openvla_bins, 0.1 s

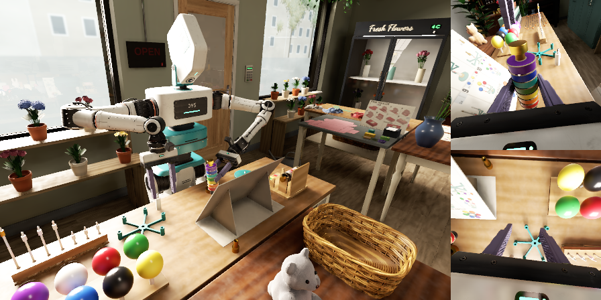R -235 162 933, 5 96 27, -81 20 -55, 68. L -67 135 1188, -58 66 -48, -75 -20 63, 54. Base. Camera 733, 3 -92 -38

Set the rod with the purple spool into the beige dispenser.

128 128 128 128 128 128 135 135 120 134 132 139 119 93 128 128 128
